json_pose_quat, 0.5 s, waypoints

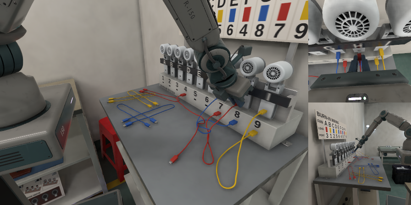R 697 -124 921, 63 10 -77, 17 -99 0, 11. Camera 310 -468 1173, 26 85 -46, 94 -32 -7
{"arm": {"position": [0.697, -0.124, 0.921], "rotation": [0.027, -0.938, -0.079, -0.336], "gripper": 0.011}}

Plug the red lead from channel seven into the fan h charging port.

{"arm": {"position": [0.716, -0.123, 0.919], "rotation": [0.027, -0.938, -0.078, -0.335], "gripper": 0.000}}
